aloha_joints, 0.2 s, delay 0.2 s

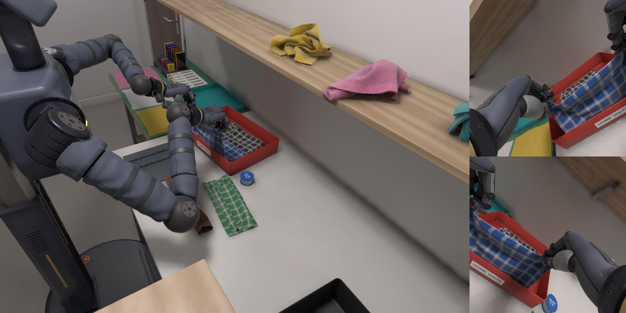R joints 43 28 -54 122 10 -75 49, 545 -33 978, 40 13 -91, 86 28 42, 0, tips 14 45 125, 21 55 127, 3 53 127, -13 47 121, -28 49 109. L joints 81 49 -100 134 12 -89 98, 511 156 977, 42 4 -91, -90 -8 -42, 0, tips 16 -49 121, 28 -53 125, 3 -54 125, -13 -49 122, -27 -50 109. Torso joints 696. Base. Camera 154 -889 1588, 37 69 -62, 89 -47 1
[1.421, 0.849, -1.751, 2.344, 0.213, -1.547, 1.713, 0.00, 0.016, -0.049, 0.121, 0.028, -0.053, 0.125, 0.003, -0.054, 0.125, -0.013, -0.049, 0.122, -0.027, -0.050, 0.109, 0.748, 0.497, -0.947, 2.129, 0.166, -1.310, 0.857, 0.00, 0.014, 0.045, 0.125, 0.021, 0.055, 0.127, 0.003, 0.053, 0.127, -0.013, 0.047, 0.121, -0.028, 0.049, 0.109, 0.696, 0.000, 0.000, 0.000]

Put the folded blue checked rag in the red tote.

[1.414, 0.840, -1.720, 2.257, 0.315, -1.517, 1.701, 0.00, 0.020, -0.071, 0.108, 0.020, -0.037, 0.117, 0.004, -0.045, 0.121, -0.013, -0.049, 0.122, -0.027, -0.051, 0.109, 0.803, 0.451, -0.952, 1.976, 0.274, -1.252, 0.779, 0.00, 0.020, 0.083, 0.105, 0.019, 0.031, 0.116, 0.005, 0.039, 0.120, -0.013, 0.048, 0.122, -0.028, 0.049, 0.109, 0.696, 0.000, 0.000, 0.000]
